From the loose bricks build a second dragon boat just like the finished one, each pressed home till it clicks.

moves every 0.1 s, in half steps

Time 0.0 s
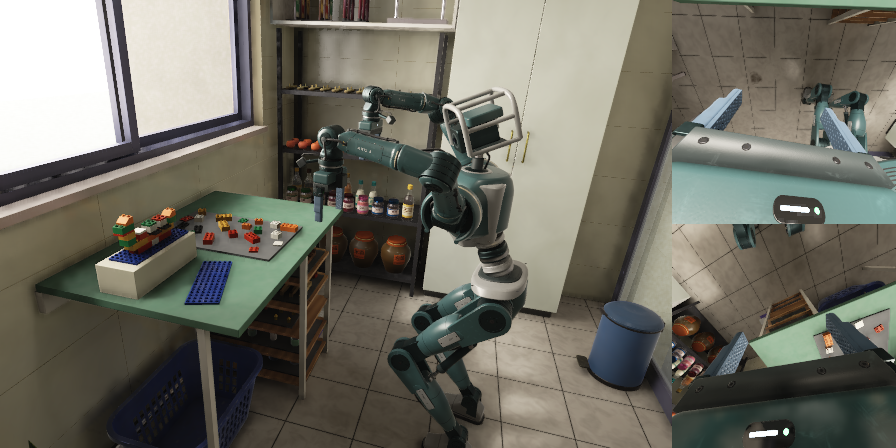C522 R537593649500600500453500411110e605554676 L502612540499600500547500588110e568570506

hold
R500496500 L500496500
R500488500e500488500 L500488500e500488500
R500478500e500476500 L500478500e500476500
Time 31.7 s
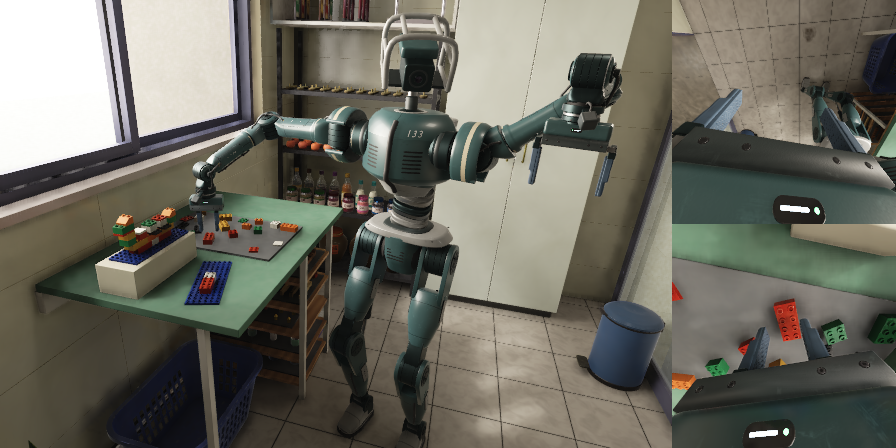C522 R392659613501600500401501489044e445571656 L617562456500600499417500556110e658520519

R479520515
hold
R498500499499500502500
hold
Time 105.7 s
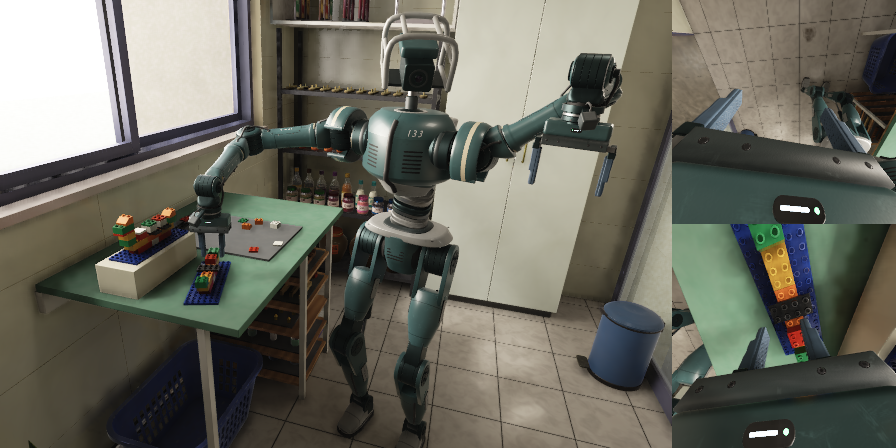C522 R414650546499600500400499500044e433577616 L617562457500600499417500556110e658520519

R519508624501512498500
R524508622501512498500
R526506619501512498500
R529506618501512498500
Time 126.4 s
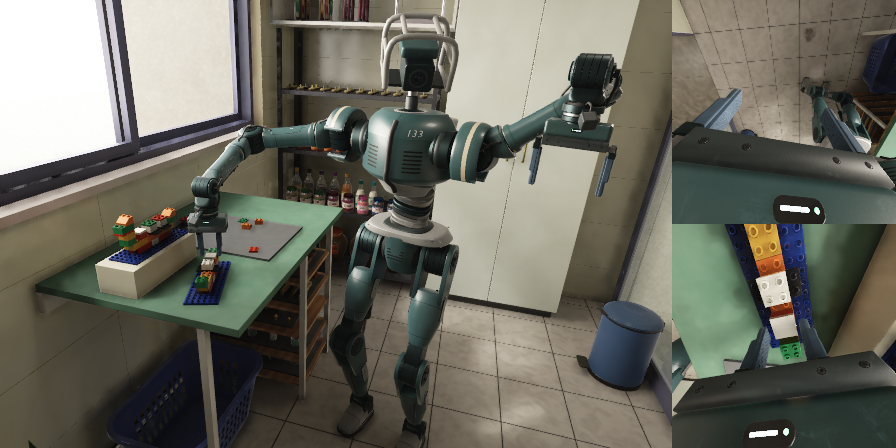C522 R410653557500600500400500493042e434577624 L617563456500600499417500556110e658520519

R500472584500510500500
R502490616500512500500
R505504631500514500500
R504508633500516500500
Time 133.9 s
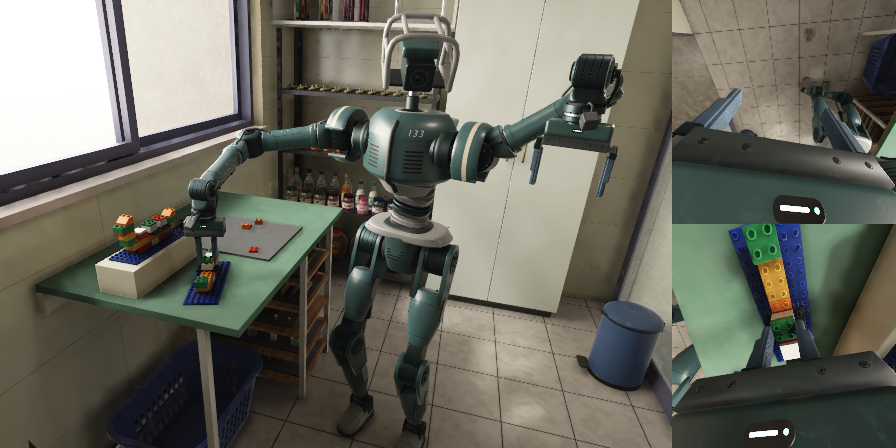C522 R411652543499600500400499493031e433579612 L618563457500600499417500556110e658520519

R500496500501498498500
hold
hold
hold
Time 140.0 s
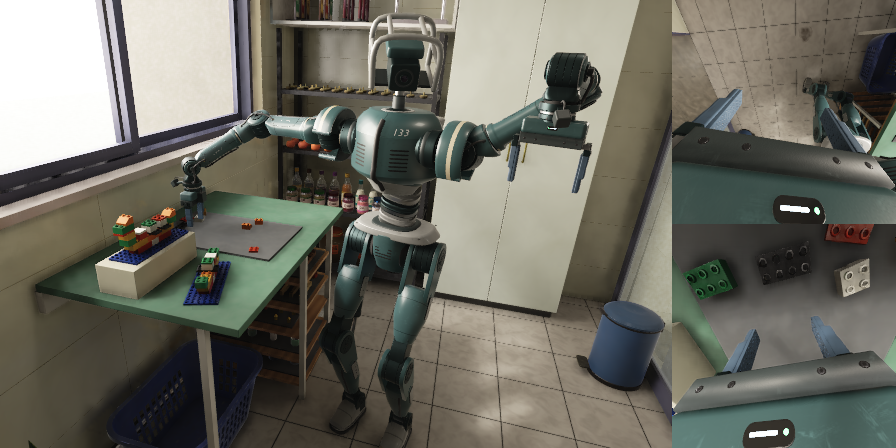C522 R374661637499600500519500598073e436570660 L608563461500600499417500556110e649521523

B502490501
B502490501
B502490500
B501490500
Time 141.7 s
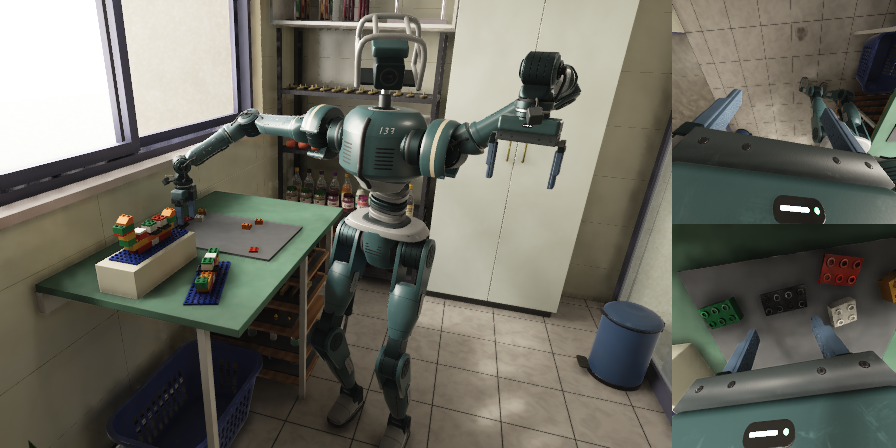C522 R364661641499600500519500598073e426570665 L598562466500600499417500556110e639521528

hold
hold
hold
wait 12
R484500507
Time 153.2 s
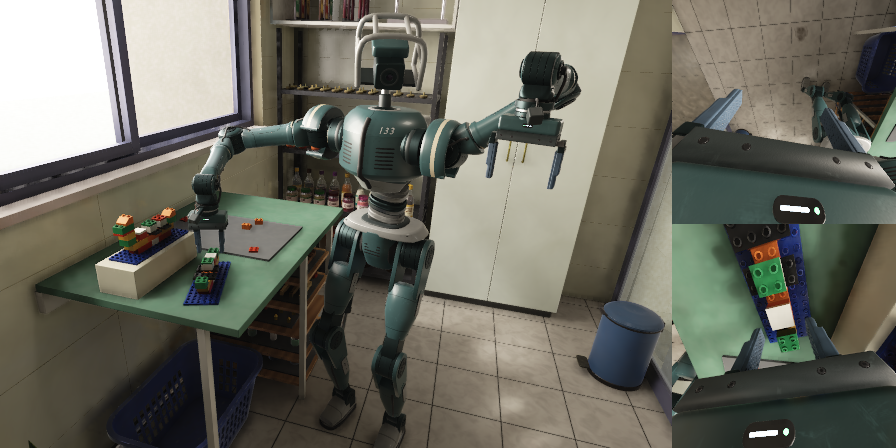C522 R409653562500600500400500494058e415580631 L599562466500600499417500556110e639521528

R490504625501504498495
R489504627
R487504626500502500496
R487504623
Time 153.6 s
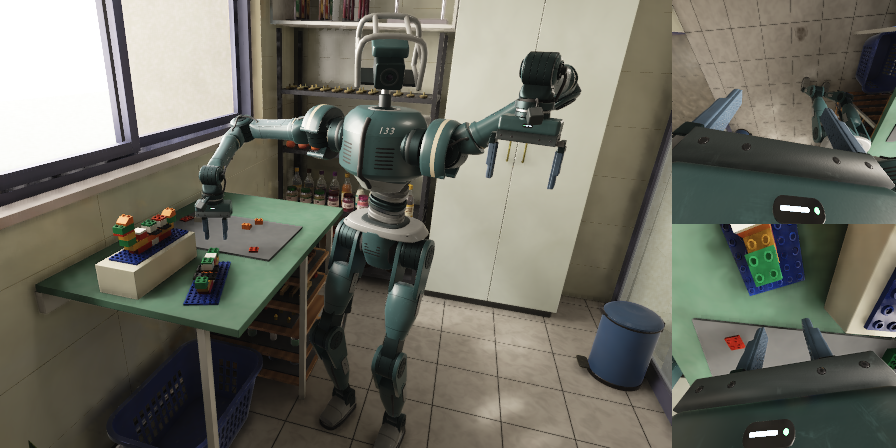C522 R406654589499600500400499496049e420574654 L599562466500600499417500556110e639521528

R484504623501502498496
R478502622499504497500
R470504622e552466573
R463504620500502500500
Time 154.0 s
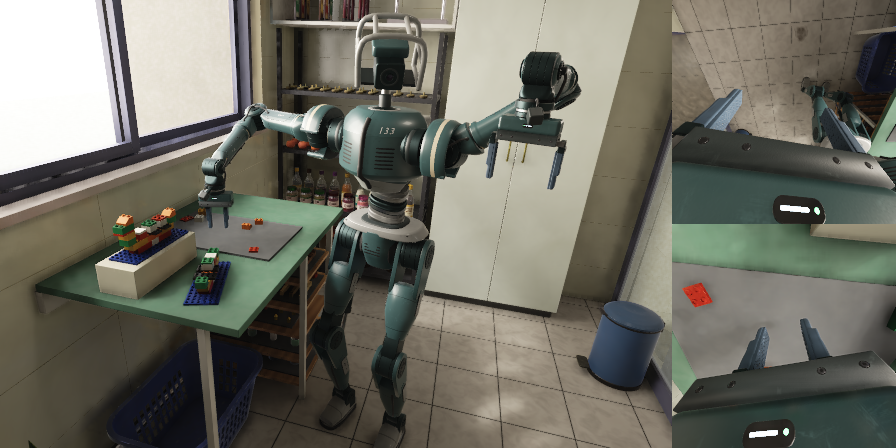C522 R402654612501600500400501497045e431566672 L599563466500600499417500556110e639521528

R454504615500502500496
R446504612502504501500
R438504607
R428502604502502501500
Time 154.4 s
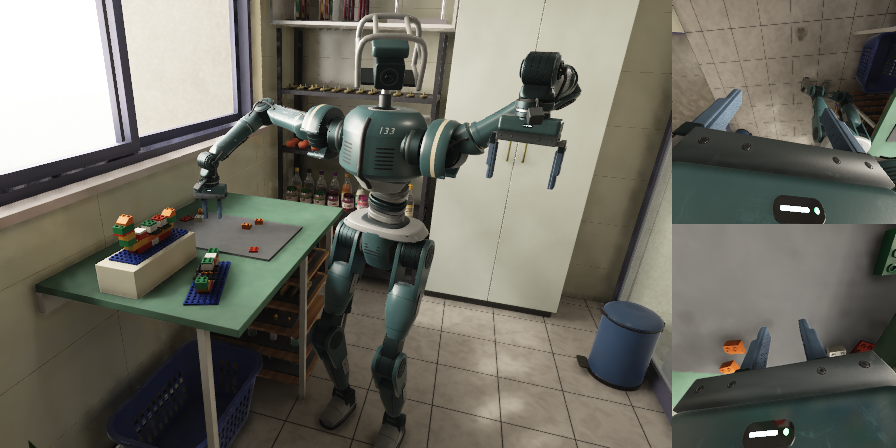C522 R389655638501600500400501499041e437561679 L599563466500600499417500556110e639521528

R421504600e498508499
R419508596502502501500e491518492
R423512589
R441522570
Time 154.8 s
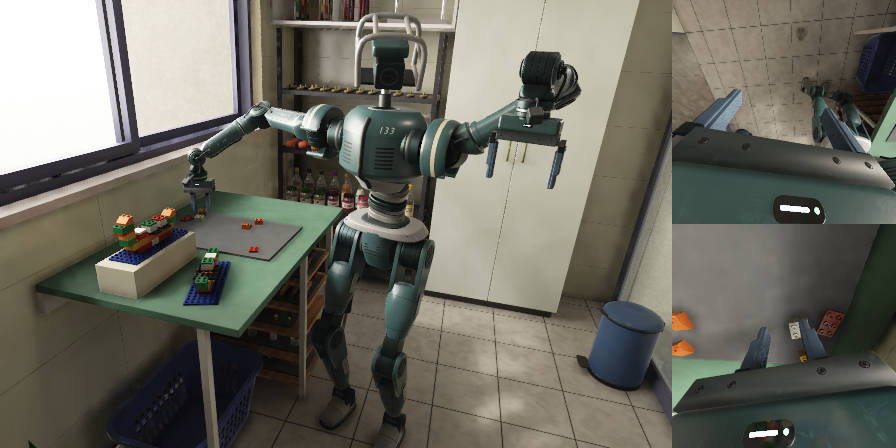C522 R372657658501600500400501501041e435564677 L599562466500600499417500556110e639520528

R460530546501500503500
R480520521
hold
hold
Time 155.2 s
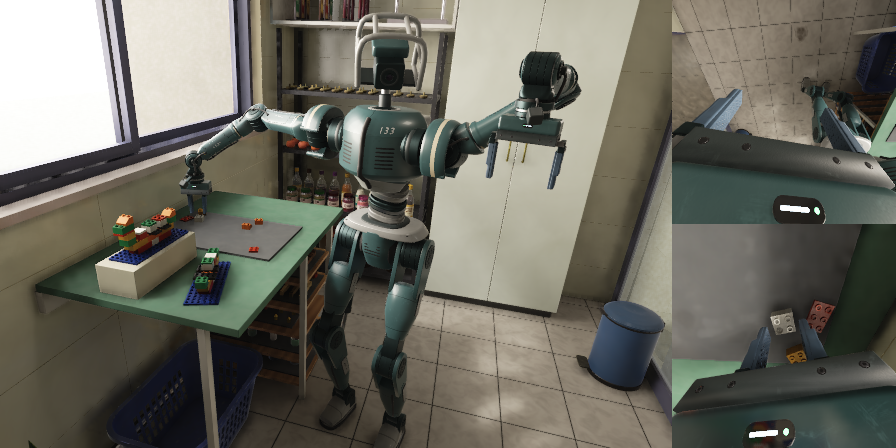C522 R369661662500600500400500501041e432567673 L599562466500600499417500556110e639520528

R500500500
R500504500
R500516500500502500500
R502526501
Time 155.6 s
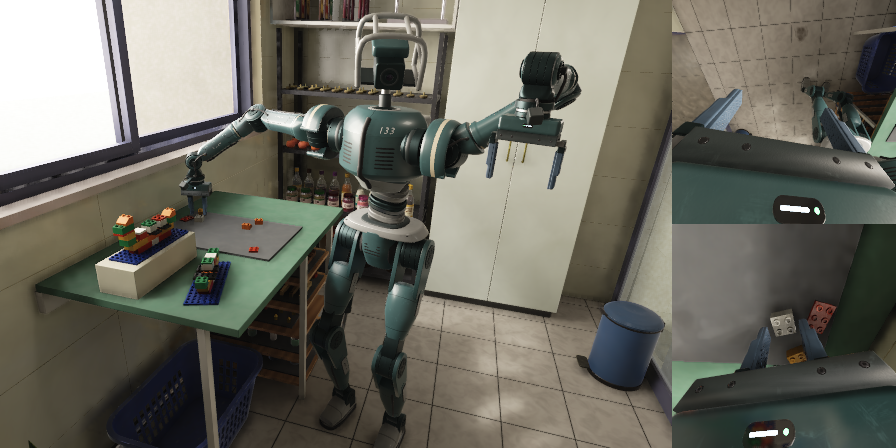C522 R369663662500600500400500502041e431567673 L599563466500600499417500556110e639520528

R500530500
R500530500
R500518500
hold
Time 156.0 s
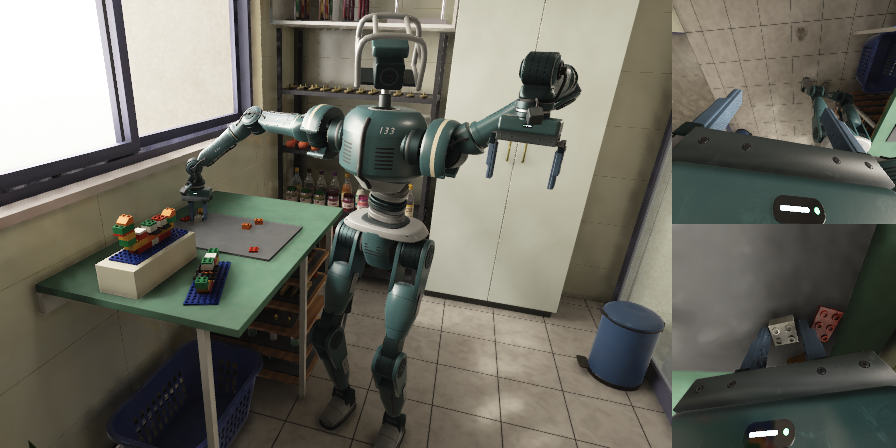C522 R369668662500600500400500502041e429569670 L598563466500600499417500556110e639520528

hold
R502500501500500500479
hold
R500502500
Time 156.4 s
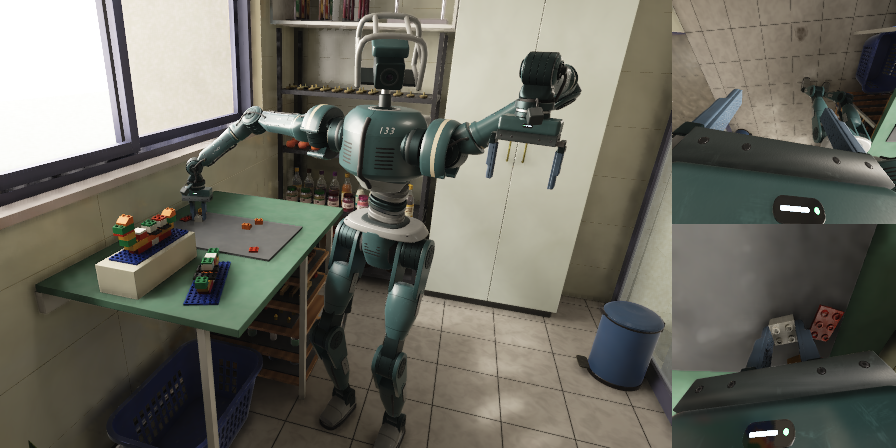C522 R369668662500600500400500502031e429569670 L599563466500600499417500556110e639520528

hold
hold
hold
R502470497
R509440489
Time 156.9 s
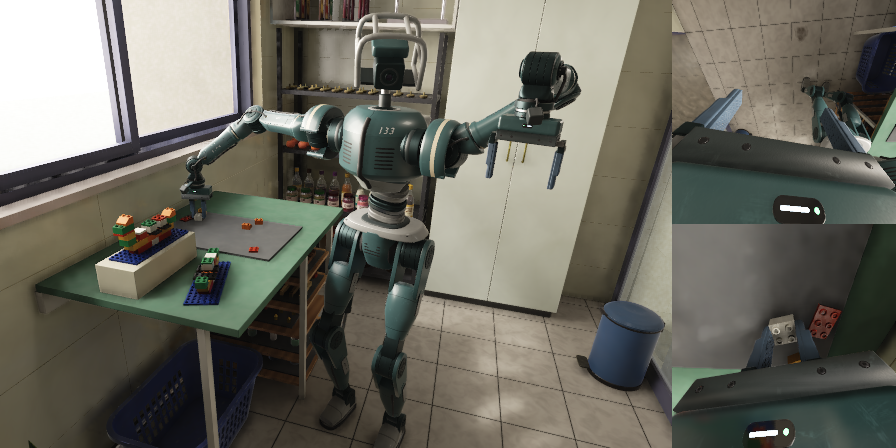C522 R369663662500600500400500502030e430568671 L598562466500600499417500556110e639520528

R534434460
R562448425499498497500
R577466404e532484531
R581480397499498497500e518490516
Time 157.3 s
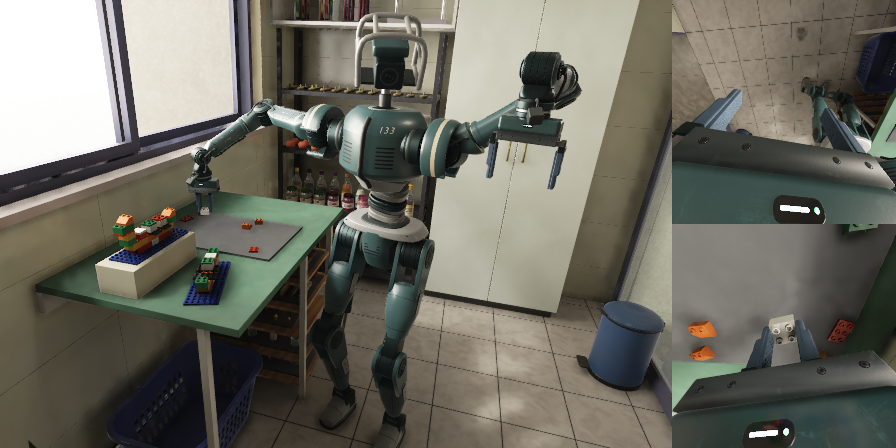C522 R382653646500600500400500501030e438562679 L599562465500600499417500556110e639520528

R578488390498498499500e503492502
R574490388e492502493
R564486382498496499500
R558488381
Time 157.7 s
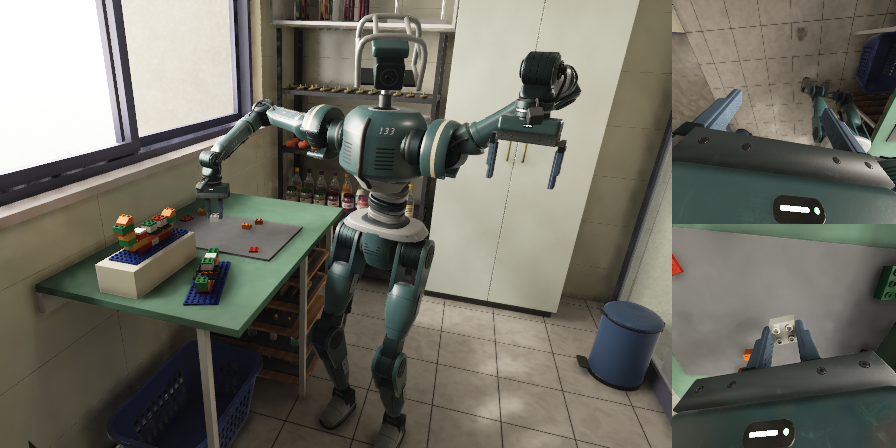C522 R397650622500600500400500498030e437562678 L599562466500600499417500556110e639521528

R547488379
R540488375501498498500
R531488371500496500500
R524488372500496500500
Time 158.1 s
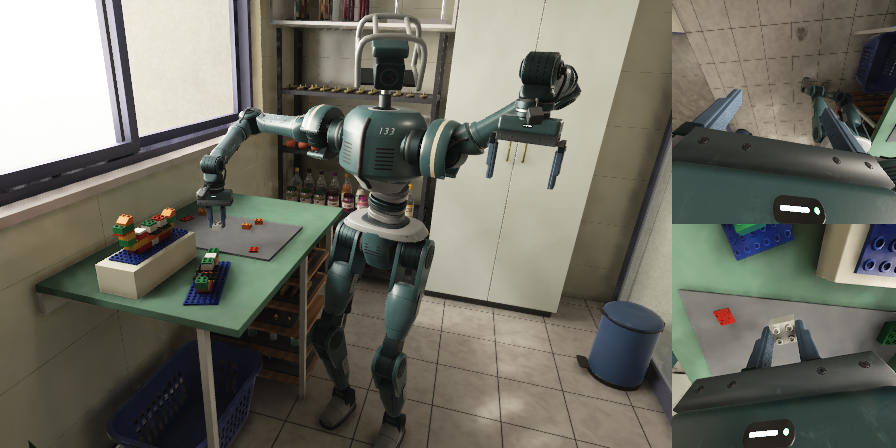C522 R405648595500600500400500496030e426569666 L599563466500600499417500556110e639521528

R518488370
R513488370498498499500
R511488369498496499500e462526388
R511488369499496502500
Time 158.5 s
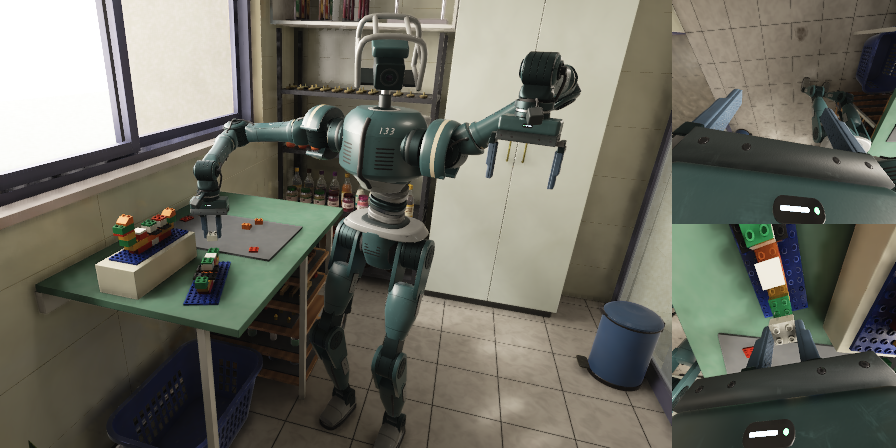C522 R408645567501600500400501494030e417576644 L598562466500600499417500556110e639521528

R511488369
R511490369499498502500
R510496371500496500500
R511508378
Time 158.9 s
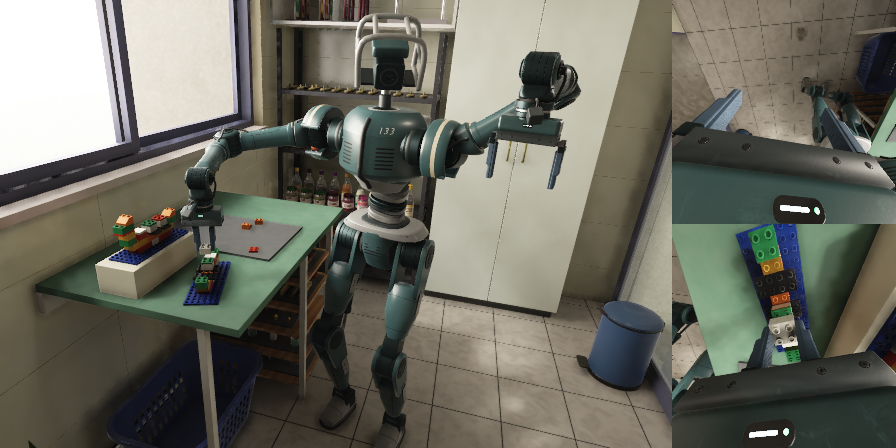C522 R410644540501600500400501492030e415580617 L599562466500600499417500556110e639521528

R510530415499498502500
R505544454
R500536484
R499518497
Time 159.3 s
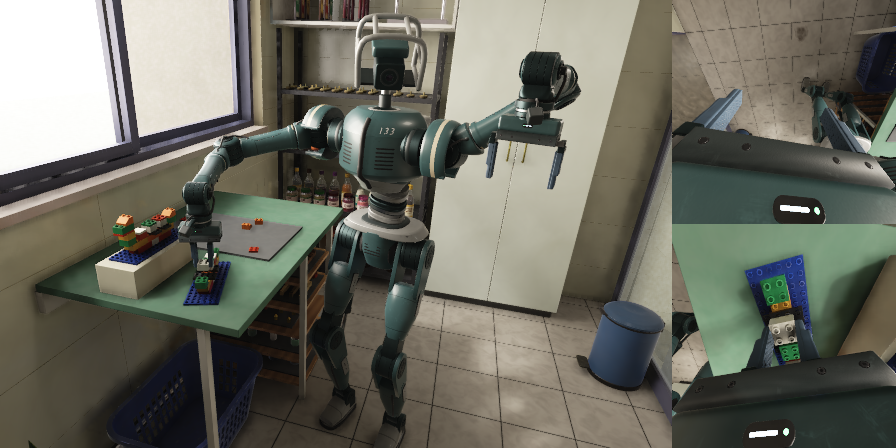C522 R411650530500600500400500492030e417584604 L599562466500600499417500556110e639521528

hold
hold
hold
R501508503
R501514503
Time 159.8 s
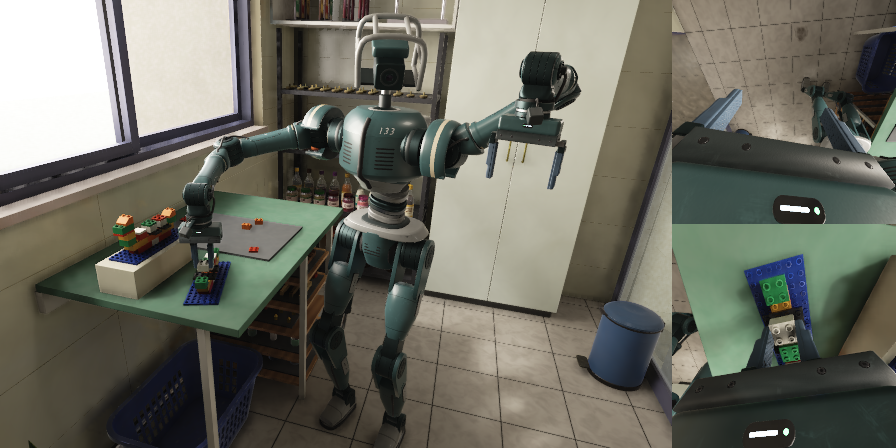C522 R411651530500600500400500492030e417585604 L599562466500600499417500556110e639521528

R501518503
R500518500
R500516500
R500514500
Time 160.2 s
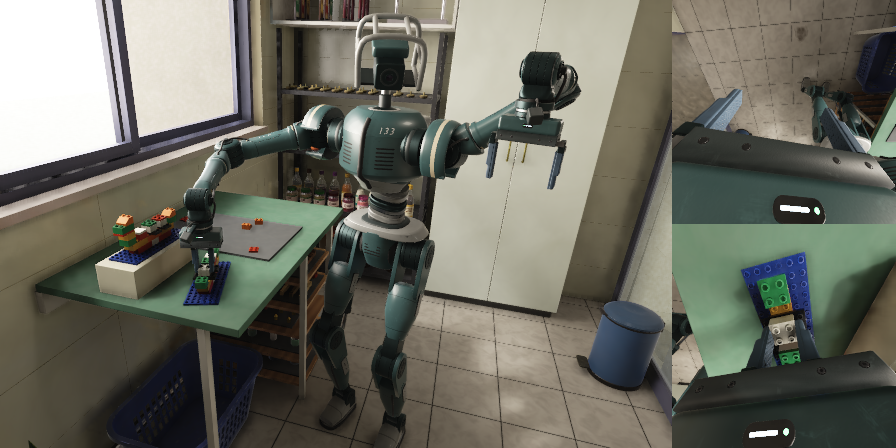C522 R412655531500600500400500492030e418586604 L599563466500600499417500556110e639521528

R500512500
R502514501
R501518503
R501520503501500498500
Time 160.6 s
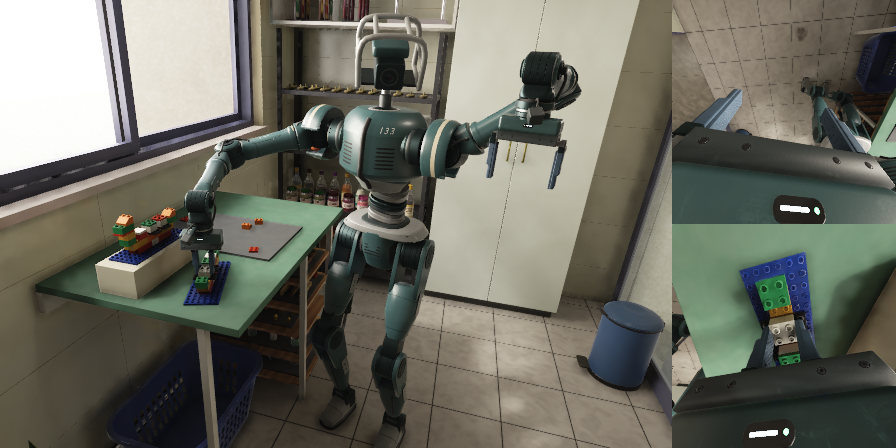C522 R412657531500600500400500492030e418587604 L599563466500600499417500556110e639521528

R501518503
hold
hold
R501510503
R499502502501500498511
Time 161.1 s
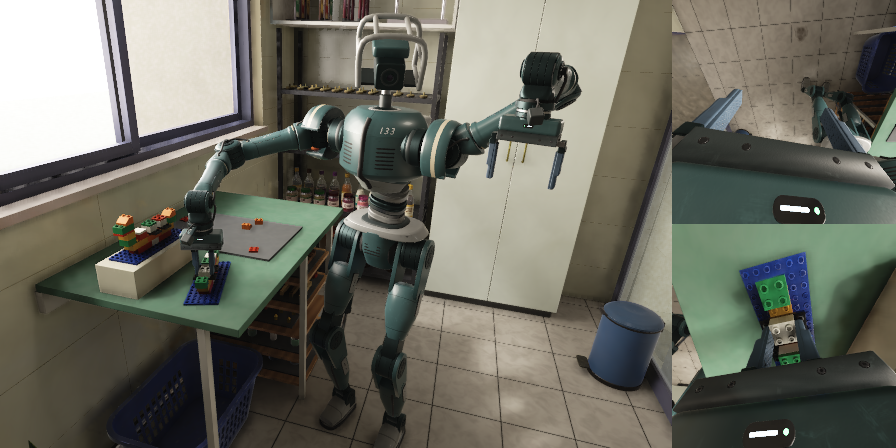C522 R412657531500600500400500492030e418587604 L599563466500600499417500556110e639521528

R499500502
hold
hold
R501494498
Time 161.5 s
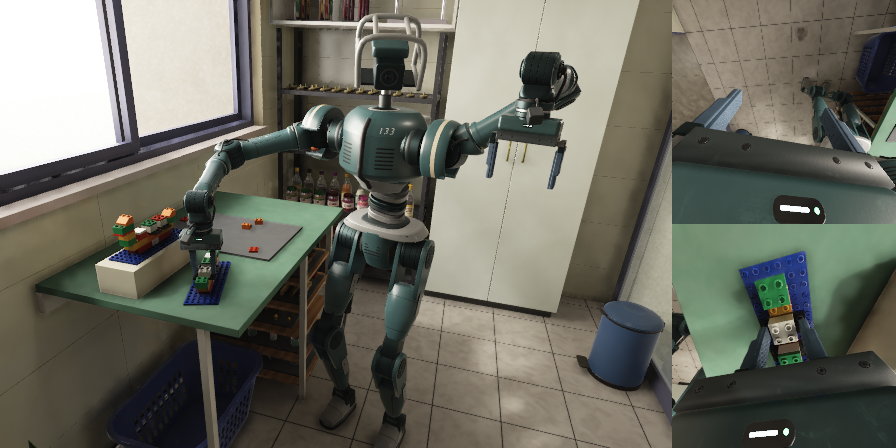C522 R411657531500600500400500492041e418587604 L599562466500600499417500556110e639521528

R500466500
R501440510
R502440550500498500500
R507458597500496500500
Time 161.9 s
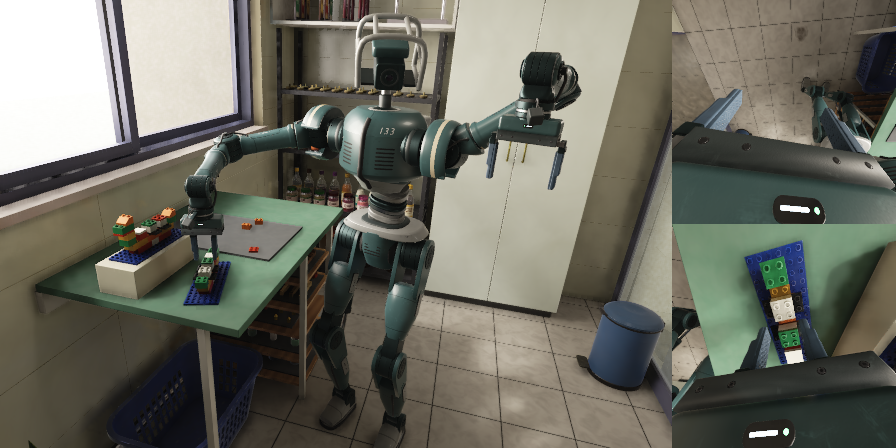C522 R412646538500600500400500491041e416583609 L599563465500600499417500556110e639521528

R508484626
R508502633501496498503
R504510633
R499510633501496498500
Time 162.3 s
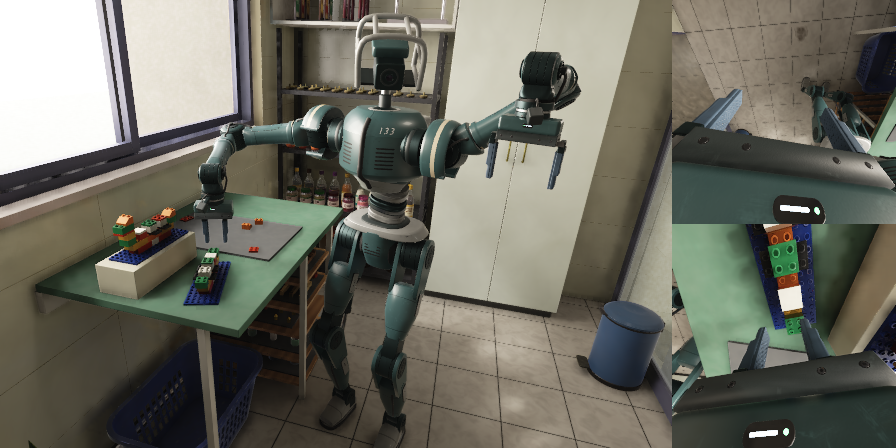C522 R413646566500600500401500489044e415579636 L599563465500600499417500556110e639521528

R494512634
R485512633499496497500
R475510630
R469510629500496500500
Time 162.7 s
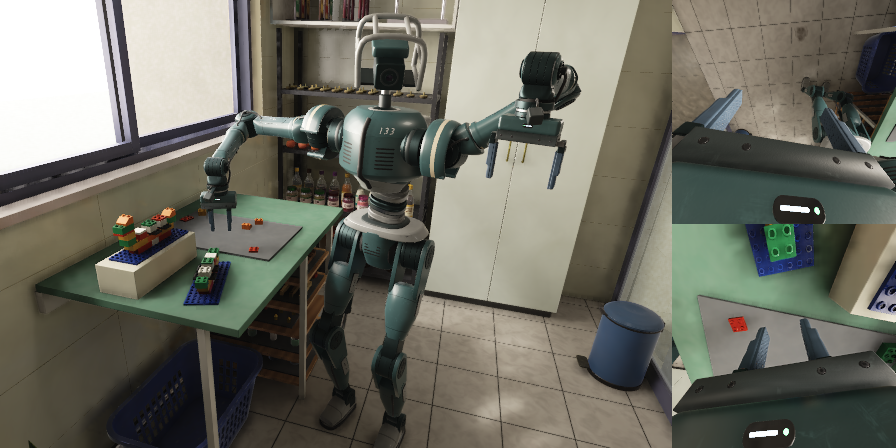C522 R409648594500600499401500486044e423571661 L599562466500600499417500556110e639521528

R461512626
R454512622500496500500e550468565
R445510621e546474551
R441510616500496500500e539480540
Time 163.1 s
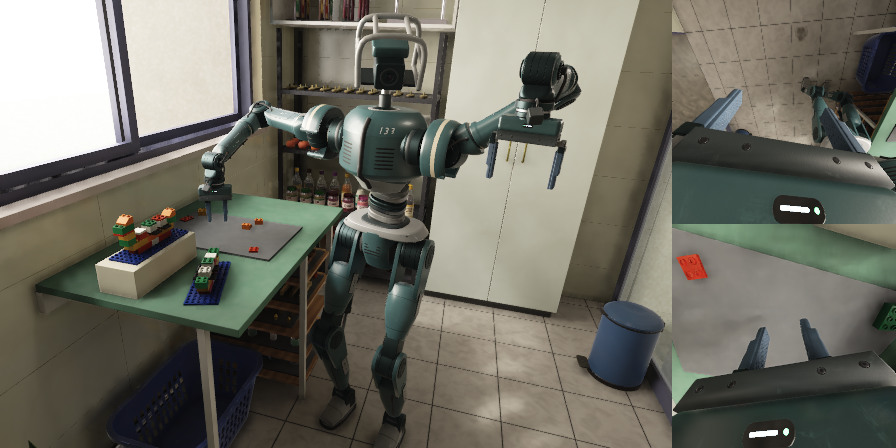C522 R398650620500600499401500483044e434563676 L599563466500600499417500556110e639521528

R439512620502496501500e532488531
R439510617502496501500e523490521
R437510616502496501500e517496515
R439510617502496501500e508500507
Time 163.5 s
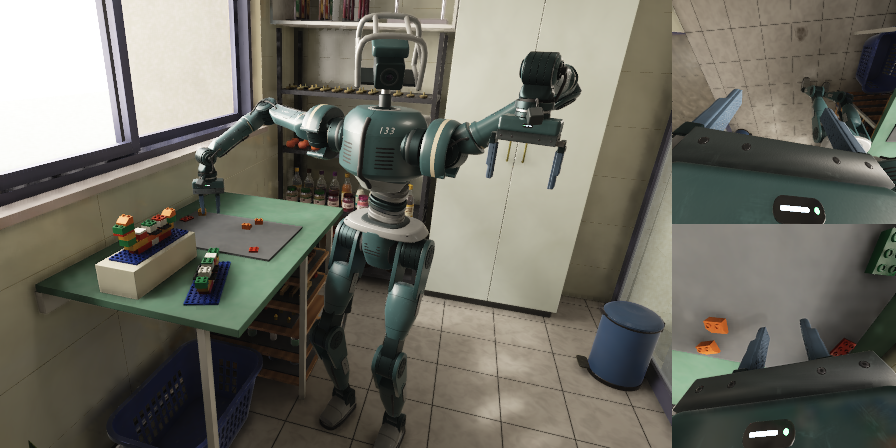C522 R385653645500600500402500481044e439561681 L599563466500600499417500556110e639520528

R438510619500496500500
R436510618500494500500
R437514616
R441518609502496501500
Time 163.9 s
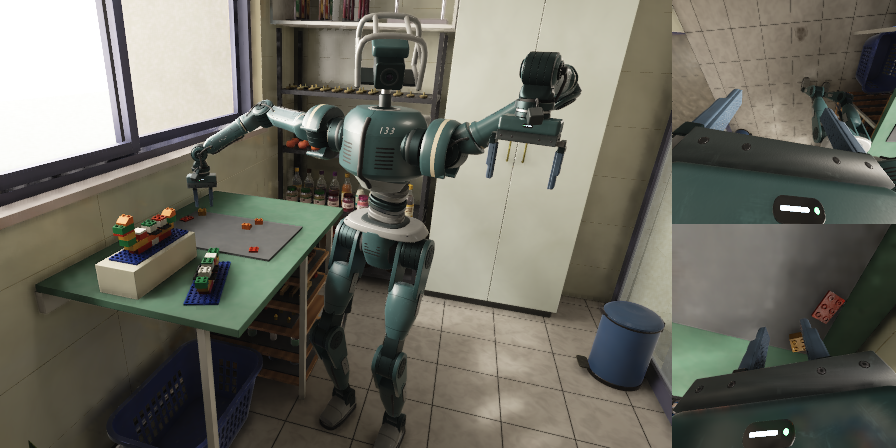C522 R372656670501600499402501478044e437563679 L599563466500600499417500556110e639520528

R454528587
R468532558501496503500
R483522527
R494508510
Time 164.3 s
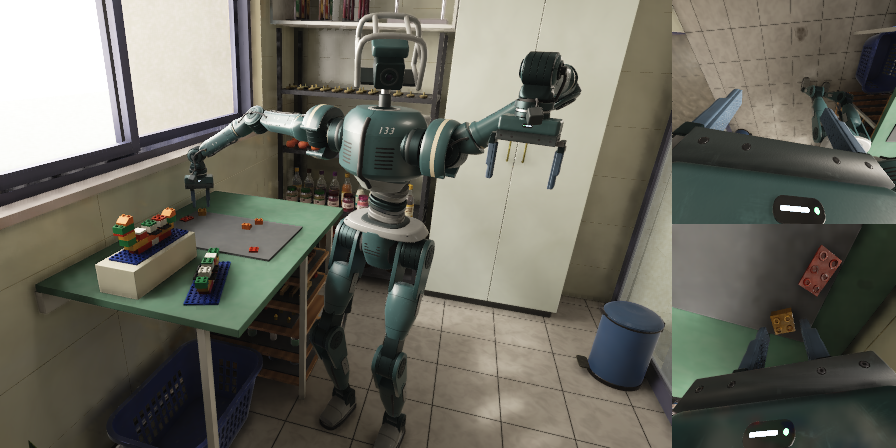C522 R367661680500600499403500476044e431568672 L598562466500600499417500556110e639520528

R500502500502500501500
R500500500
hold
R500502500
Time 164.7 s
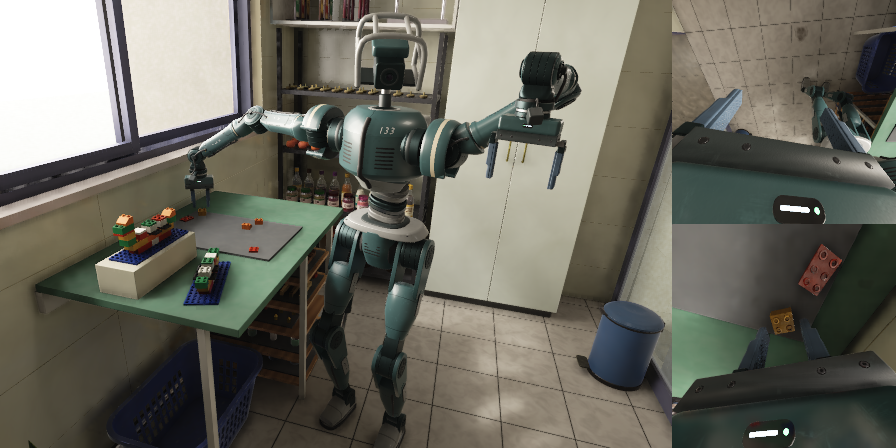C522 R367661681500600500403500476044e431568672 L599563466500600499417500556110e639520528

R501514498
R501526498
R501532498
R501530498
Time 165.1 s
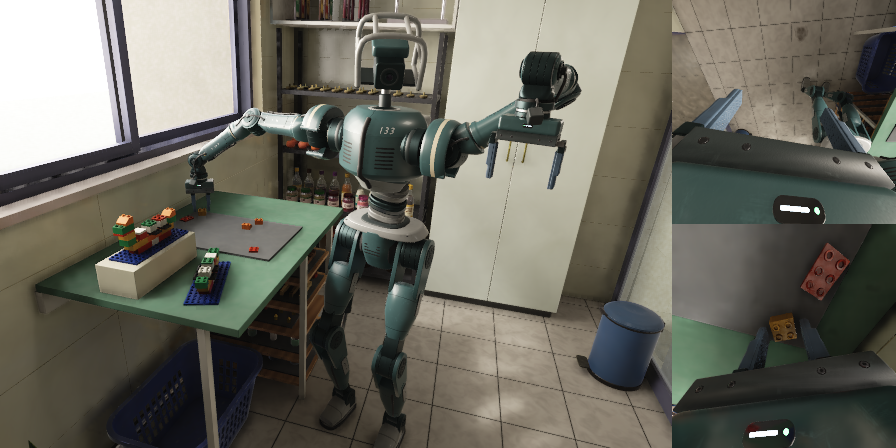C522 R367666680500600499403500476044e429570669 L599563466500600499417500556110e639520528

R500518500
hold
hold
R502500501502500501476
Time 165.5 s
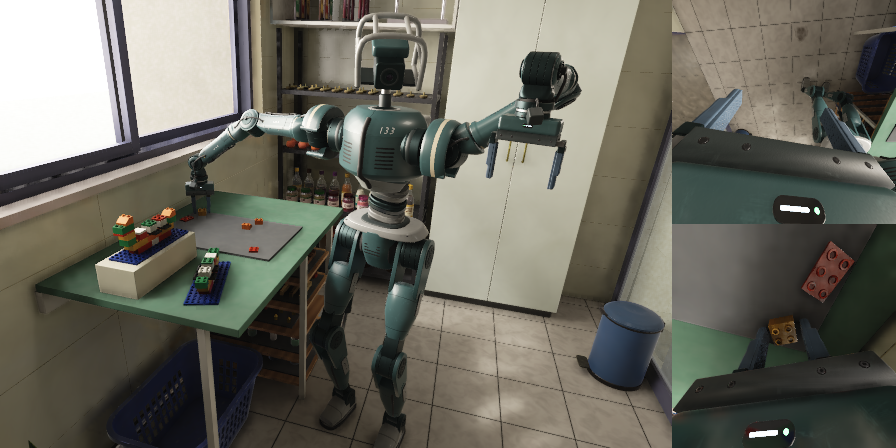C522 R367668680500600500403500476043e428571668 L599563466500600499417500556110e639520528

hold
hold
hold
hold
R500502500
